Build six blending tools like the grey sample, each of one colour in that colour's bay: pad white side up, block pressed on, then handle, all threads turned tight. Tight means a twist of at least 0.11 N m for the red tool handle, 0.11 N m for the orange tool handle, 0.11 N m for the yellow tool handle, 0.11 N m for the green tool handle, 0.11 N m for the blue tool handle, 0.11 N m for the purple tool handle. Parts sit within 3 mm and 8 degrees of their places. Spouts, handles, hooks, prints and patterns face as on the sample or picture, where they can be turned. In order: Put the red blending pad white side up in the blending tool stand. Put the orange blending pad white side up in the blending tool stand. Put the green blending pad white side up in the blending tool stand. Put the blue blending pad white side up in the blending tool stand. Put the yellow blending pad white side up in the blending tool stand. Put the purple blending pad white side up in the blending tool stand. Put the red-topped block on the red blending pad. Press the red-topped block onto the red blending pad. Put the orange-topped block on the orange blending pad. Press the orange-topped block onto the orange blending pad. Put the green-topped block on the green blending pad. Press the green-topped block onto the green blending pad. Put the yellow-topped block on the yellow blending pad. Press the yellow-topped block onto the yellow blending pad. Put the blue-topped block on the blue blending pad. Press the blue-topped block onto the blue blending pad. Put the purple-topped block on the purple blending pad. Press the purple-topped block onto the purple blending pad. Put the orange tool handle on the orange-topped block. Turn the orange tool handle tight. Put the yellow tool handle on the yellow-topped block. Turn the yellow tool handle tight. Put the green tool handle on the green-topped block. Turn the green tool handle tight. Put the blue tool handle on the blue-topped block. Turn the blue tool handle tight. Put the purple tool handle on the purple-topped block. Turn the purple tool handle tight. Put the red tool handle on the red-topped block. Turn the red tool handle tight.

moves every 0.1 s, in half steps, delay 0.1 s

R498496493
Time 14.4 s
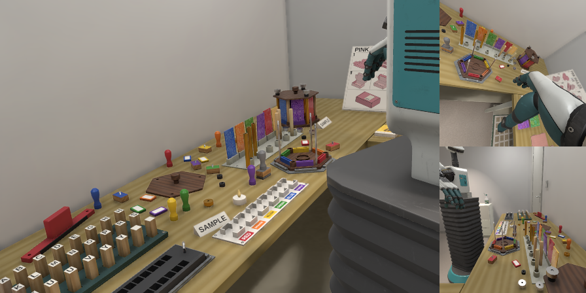C518 R614566583500600500448500585096t515488623i521606624m504606625r487607622l472604602e653474500

R498490493
R498476495e503482499
R499458496e500464500
R499446496e496452499
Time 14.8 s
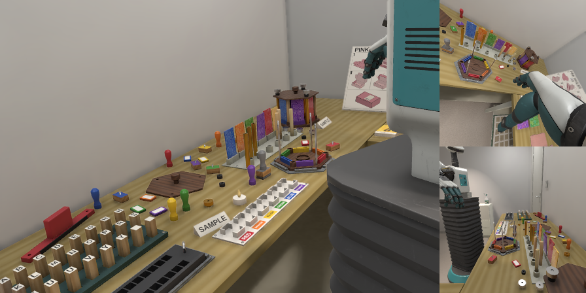C518 R614563583500600500448500585096t515488623i521606624m504606625r487607622l472604602e653473499

R498454493e496456501
R498462493e497462503
R499472496e498468506
R499488496e500484506
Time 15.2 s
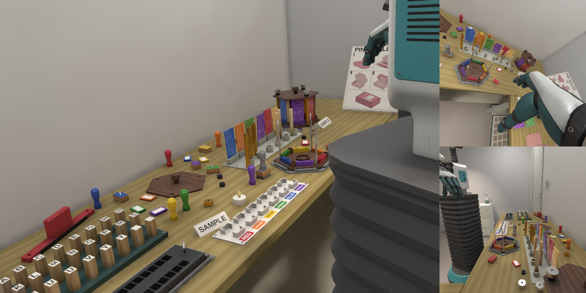C518 R614553583500600500448500585096t515488623i521606624m504606625r487607622l472604602e652461499

hold
hold
hold
hold
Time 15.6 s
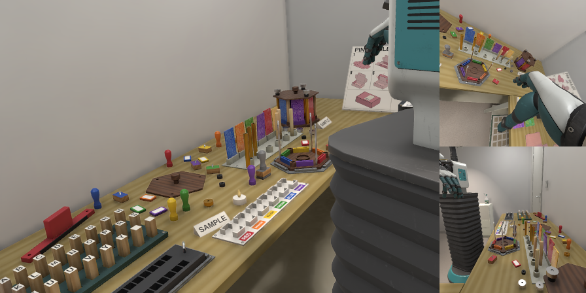C518 R614554584500600500448500585096t515488623i521606624m504606625r487607622l472604602e651461500

hold
R501496492
R506500489
R514504486498500499500
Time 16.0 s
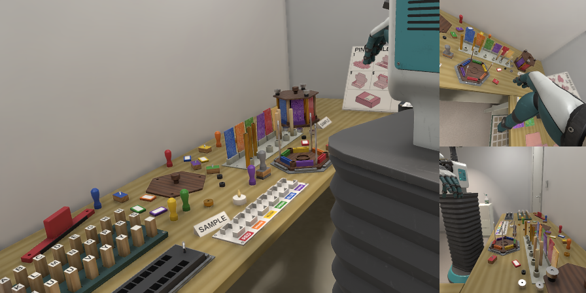C518 R614554583500600500448500585096t515488623i521606624m504606625r487607622l472604602e652461500

R519508481496500499500
R523510476496500499500
R527514471494500498500
R531520466494498498500
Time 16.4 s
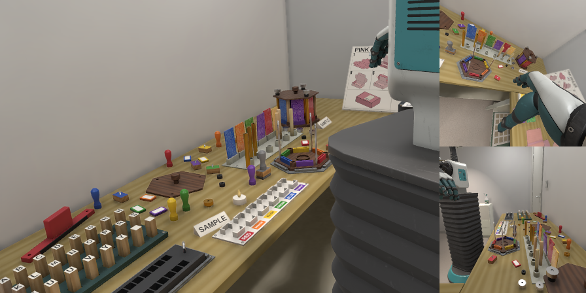C518 R619557579501600496448504585096t515488623i521606624m504606625r487607622l472604602e660465497

R531524466494498498500
R528528463494498498500
R525530460494496498500
R519532458494496498500
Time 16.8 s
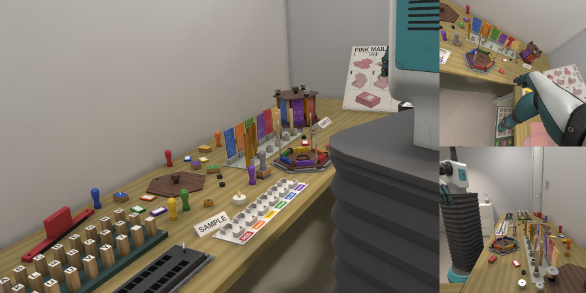C518 R625562574502600493447507584096t515488623i521606624m504606625r487607622l472604602e668472494

R514534456494494498500
R507534458496494499500
R500534460498494499500
R492534463500494500500
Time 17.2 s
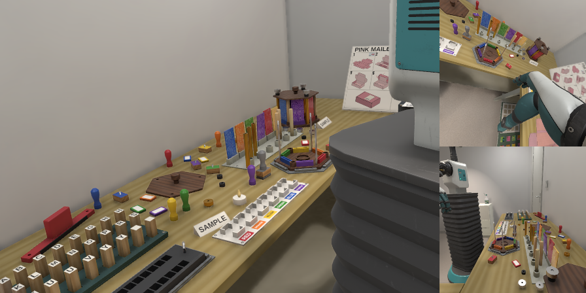C518 R628571564503599490443510581096t515488623i521606624m504606625r487607622l472604602e681491486

R485532465500494500500e523588472
R477528469500494500500e514586473
R470522472502496501500e506590472
R464518475504496501500e498594476
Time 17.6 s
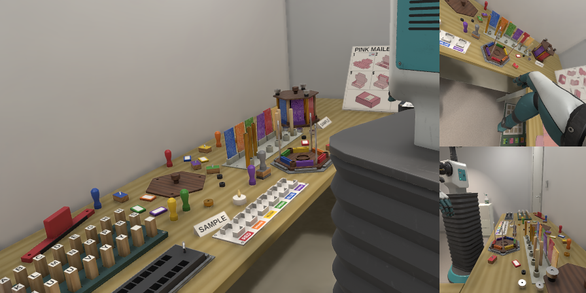C518 R624578558503599490440510579096t515488623i521606624m504606625r487607622l472604602e684511480

R461512478506496502500e492588480
R460510481506496502500
R459506485506498502500
R460502488506500502500
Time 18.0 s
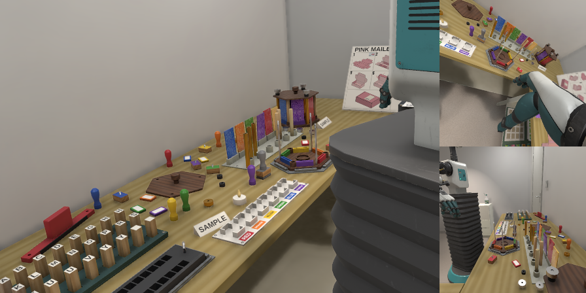C518 R616580554502600494438506578096t515488623i521606624m504606625r487607622l472604602e681529476

R464498489506500502500
R465496490506500502500
R469494493
R474494495504500501500
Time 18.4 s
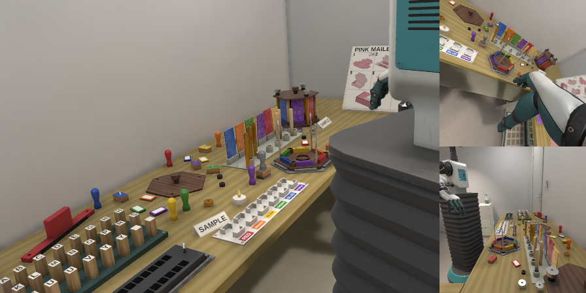C518 R609580553501600498438502578096t515488623i521606624m504606625r487607622l472604602e675541474

R478494496504500501500
R485496495
R491496497
R496496499
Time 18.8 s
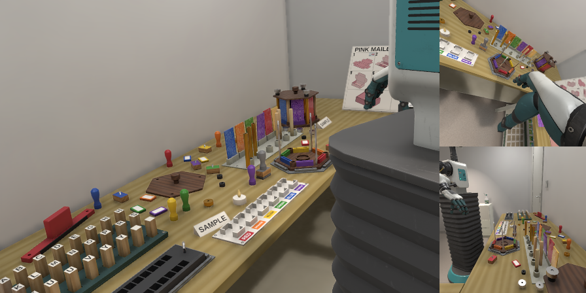C518 R606580552500600499438500578096t515488623i521606624m504606625r487607622l472604602e672545473

hold
hold
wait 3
R494496498
hold
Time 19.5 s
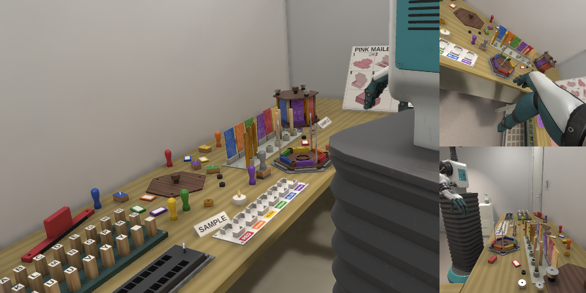C518 R606580552500600499438500578096t515488623i521606624m504606625r487607622l472604602e672545473

R496496499
R498496499
hold
hold
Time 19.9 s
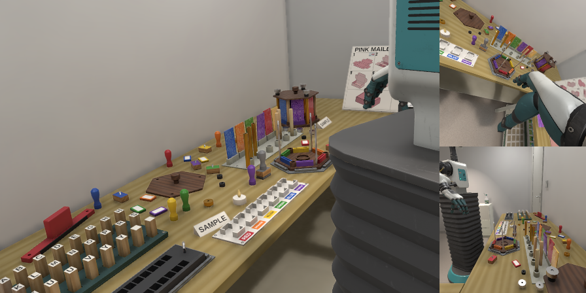C518 R605579552500600499438500578096t515488623i521606624m504606625r487607622l472604602e672545473

Ri499500500m500491500r500498500
Ri497500500m500470494r500475500l501490505
Ri495500500m501447474r501445484l504460505
Ri495500500m502450453r502441459l507438483
Rm502471457r502462446l506448456
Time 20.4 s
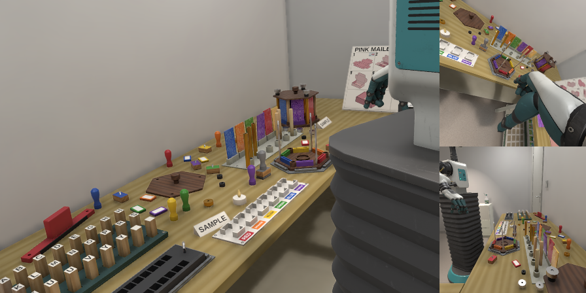C518 R605579552500600499438500578080t515488623i517605624m505561609r488564614l474577610e672545473

Rr501488462l503476456
Rr501499484l500498474
Rm500499498l500501494
Rr500500499l501500498
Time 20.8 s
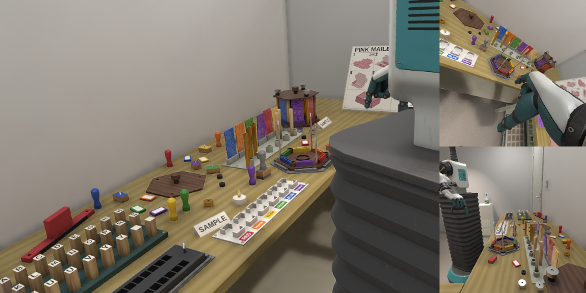C518 R605579552500600499438500578072t515488623i515605624m506544574r490540567l479538562e672545473

Rr500500499l501500498
hold
R501496498t500507502i500488502
R510492497502498501500t500512501i500483498
R517488493502496501500t500511501i500485496
R524486492503496499500t500510498i500487486
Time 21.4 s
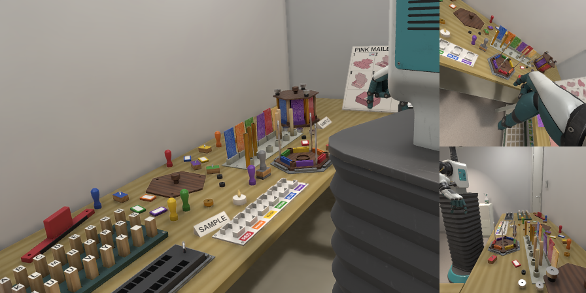C518 R607579552500600500437500578055t515497625i515590624m506543574r490540566l479539560e678537474

R519486490500496500500t500509494i501488485
R505490491497494501500t500511487i501489488e530370528
Rt501512484i501497495e507440515
R494498500500500500500t501512488i501497499
